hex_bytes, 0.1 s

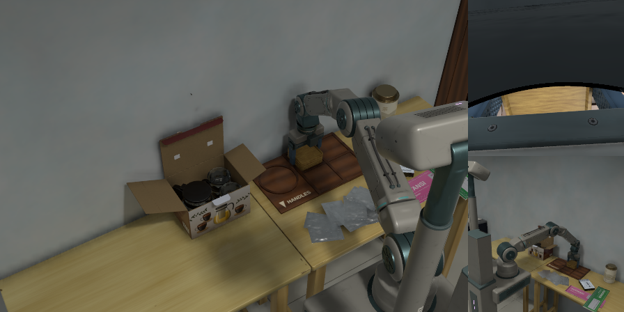R 194 1440 1480, 0 100 0, 86 0 51, 90. Base. Camera 2214, -2 70 72, 100 3 0

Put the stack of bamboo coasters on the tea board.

80180080880080080017C800800800
